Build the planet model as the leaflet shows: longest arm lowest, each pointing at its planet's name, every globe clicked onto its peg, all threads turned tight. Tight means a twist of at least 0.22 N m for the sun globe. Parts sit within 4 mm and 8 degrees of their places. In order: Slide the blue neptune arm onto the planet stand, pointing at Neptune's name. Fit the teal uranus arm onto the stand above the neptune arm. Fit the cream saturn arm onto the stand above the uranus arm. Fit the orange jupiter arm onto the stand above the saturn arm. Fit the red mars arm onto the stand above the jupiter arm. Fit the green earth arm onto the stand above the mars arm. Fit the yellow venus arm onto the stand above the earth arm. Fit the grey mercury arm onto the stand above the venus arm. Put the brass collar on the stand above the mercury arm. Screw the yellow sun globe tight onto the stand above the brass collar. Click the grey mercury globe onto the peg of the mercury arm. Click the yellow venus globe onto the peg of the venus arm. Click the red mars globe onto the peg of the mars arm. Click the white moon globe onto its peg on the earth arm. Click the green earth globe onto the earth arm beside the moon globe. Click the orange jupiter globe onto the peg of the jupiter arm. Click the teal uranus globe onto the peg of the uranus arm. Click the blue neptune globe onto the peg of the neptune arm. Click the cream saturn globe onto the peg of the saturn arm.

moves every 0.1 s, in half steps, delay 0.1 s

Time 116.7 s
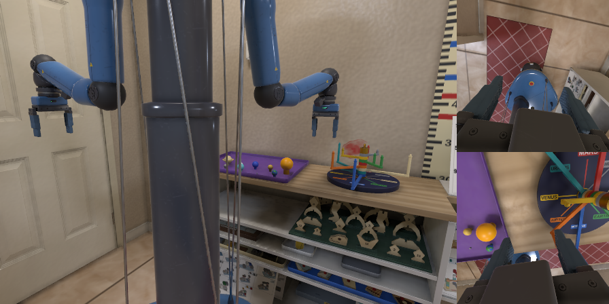C512 R591538511501600500593500462068e524495460 L342529477497600502552500585094e407495437

R385540539499434501500
R393560536501440501500
R410578530501450501500 L497504497
R431588523501462501500
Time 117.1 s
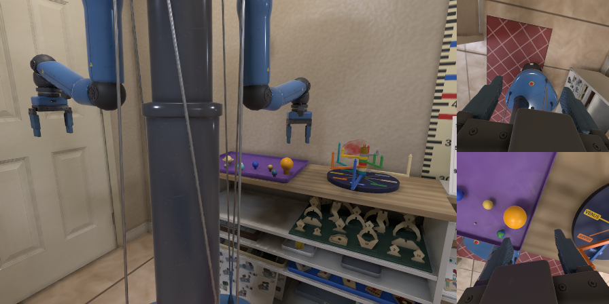C512 R570548518500600500600500502068e516495455 L342529477497600502552500585094e407495437

R455574512501476501500
R477548503501488501500
R492528500
R499516499
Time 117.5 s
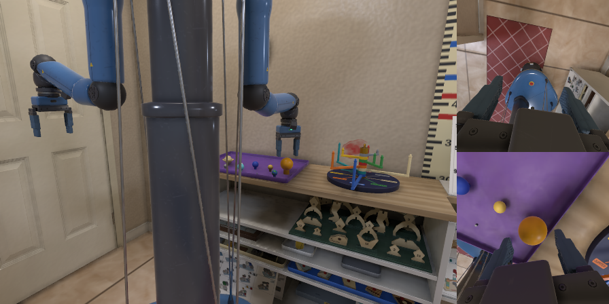C512 R563561521500600500598500518068e514495452 L342529477497600502552500585094e407495437

R497508497
hold
hold
hold
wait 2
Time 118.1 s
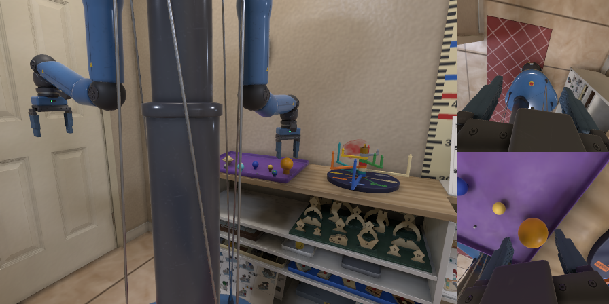C512 R563563521500600500598500518068e514495452 L342529477497600502552500585094e407495436

R497502497
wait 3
R497518497
R499534496
R499544496
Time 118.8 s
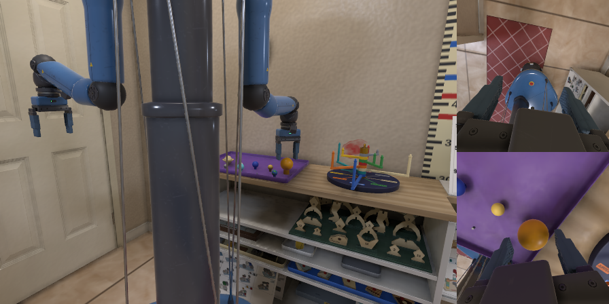C512 R563567521500600500598500518068e515495453 L342529477497600502552500585094e407495437

R497546497
R497534497
R497518497
hold
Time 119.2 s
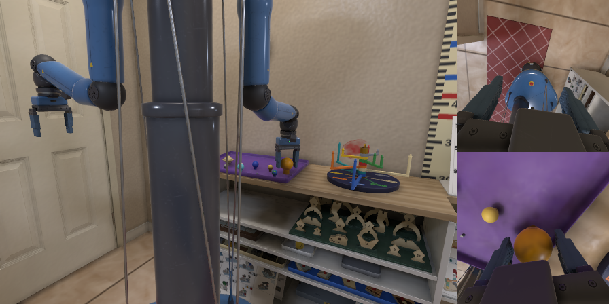C512 R563574521499600500598501518068e515495454 L342529477497600502552500585094e407495437

hold
hold
hold
R497500497501500499460
R497500497501500499460
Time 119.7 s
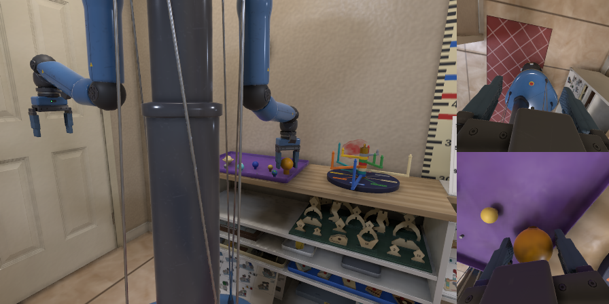C512 R563574521500600500598500518068e515495454 L342529477497600502552500585094e407495436

R497500497500500500460
hold
hold
R499502499500500500460
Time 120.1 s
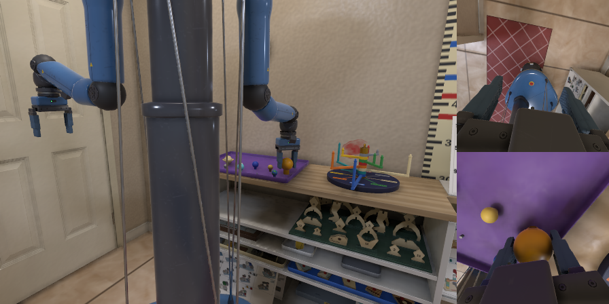C512 R563574521500600500598500518055e515495454 L342529477497600502552500585094e407495437

R499502499500500500490
R497502497500500500490
R497502497500500500490
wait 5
R497486497
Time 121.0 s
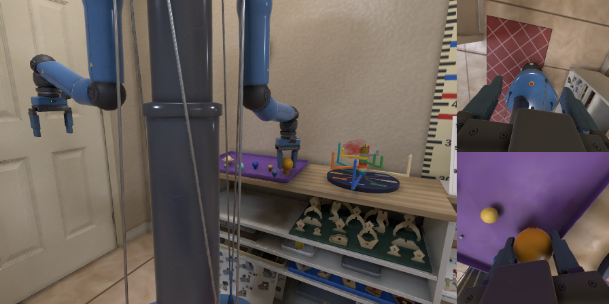C512 R563574521500600500598500518054e515495454 L342529477497600502552500585094e407495437

R500466497
R515436493501490499500
R534412485500478500500
R557404475499464499500
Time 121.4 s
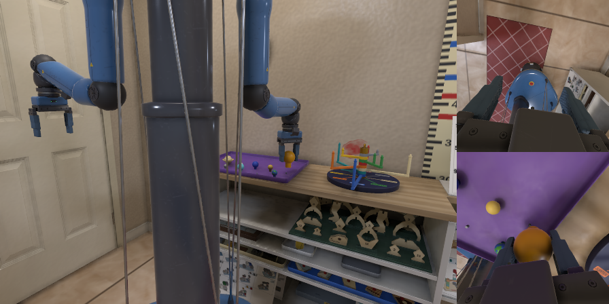C512 R565564520500600501597500523054e514495452 L342529477497600502552500585094e407495437

R580406469499452499500
R593412464500444500500
R601416461499440499500
R609428458499436499500
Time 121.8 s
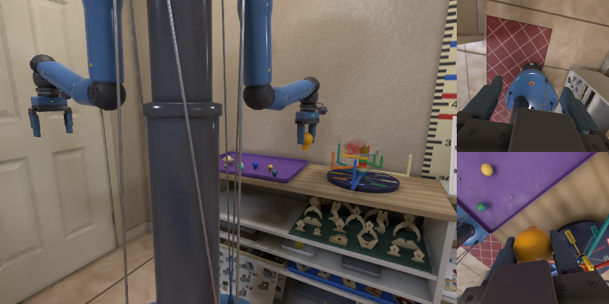C512 R586541512500600501578500562054e522495458 L342529477497600502552500585094e407495437

R615442455499432499500
R621464452499426499500
R625484451499424499500
R622494451499426499500
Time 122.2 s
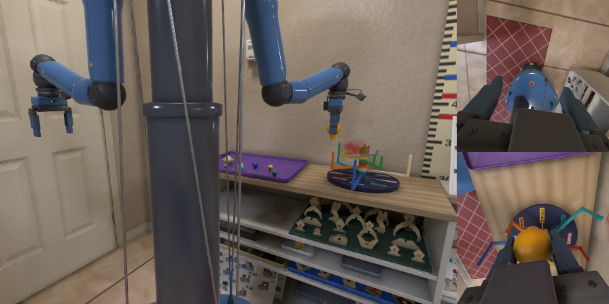C512 R612533503499600500534500594054e539491465 L342529477497600502552500585094e407495437

R612496455500432497500
R580498466500452497500
R545498479500472497500
R521498487500486497500
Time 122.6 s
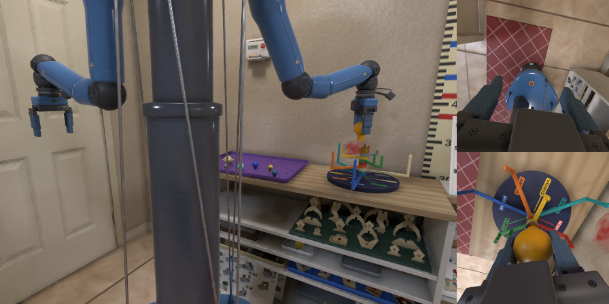C512 R631533496500600500497500600054e552486466 L343529477497600502552500585094e407495437

R511498491500492500500
hold
hold
hold
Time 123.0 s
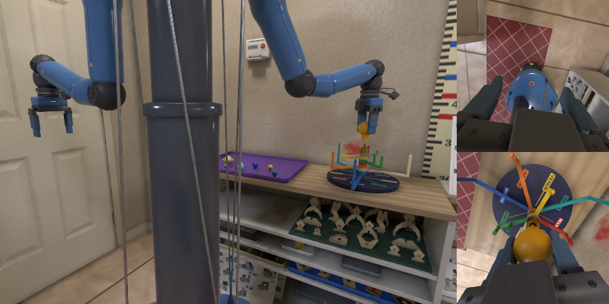C512 R633532495500600500493500600054e554485466 L342529477497600502552500585094e407495437

hold
R499504496501496499500
R501508496501492499500
R499506496
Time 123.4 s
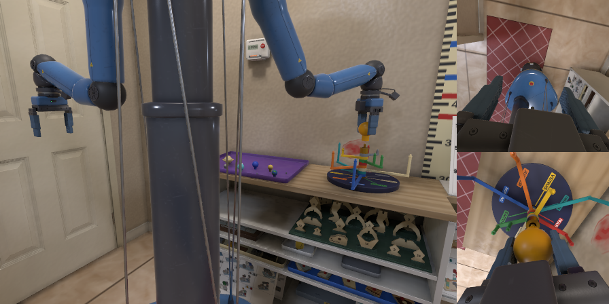C512 R633533495500600500491500600054e554485466 L342529477497600502552500585094e407495437

hold
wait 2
R499504499
R499506499
R497510497
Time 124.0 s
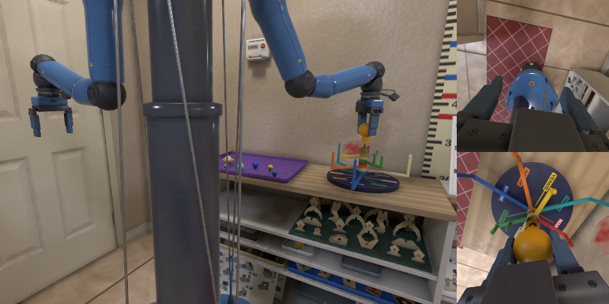C512 R633534496500600500490500599054e554485466 L342529477497600502552500585094e407495437

R497514497
R497514497
R497512497500500500500
R499512496
